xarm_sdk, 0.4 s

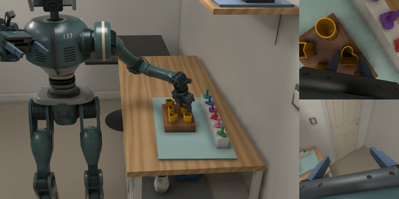R 446 -26 1347, 61 72 -32, 79 -57 23, 110. L 50 628 881, -21 27 -94, 79 61 0, 44. Base. Camera 1718 244 1797, -89 10 -45, 10 99 2
right.set_servo_cartesian([446.3, -26.2, 1347.0, 144.0, -66.7, 88.2])
right.set_gripper_position(850)
left.set_servo_cartesian([50.2, 628.4, 880.7, 180.0, -19.8, 127.8])
left.set_gripper_position(337)
base.move(0.0, 0.0, 0.0)

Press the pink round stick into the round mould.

right.set_servo_cartesian([446.6, -26.0, 1346.9, 144.0, -66.7, 88.2])
left.set_servo_cartesian([50.3, 628.2, 880.6, 180.0, -19.8, 127.8])
left.set_gripper_position(430)
base.move(0.0, -0.1, 0.0)
